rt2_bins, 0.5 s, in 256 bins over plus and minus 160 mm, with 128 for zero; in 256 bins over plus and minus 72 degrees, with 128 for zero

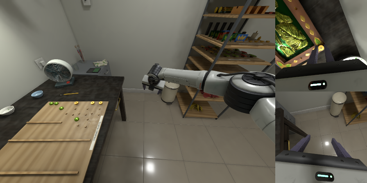R 688 -21 86, 52 0 -85, -22 -97 -14, 96. L 24 818 58, 0 -1 -100, 33 95 0, 26. Base. Camera 154 11 526, 75 10 -65, 14 -99 0

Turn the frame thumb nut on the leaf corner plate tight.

0 128 128 128 128 128 128 64 128 127 128 128 128 89 255 128 128 128
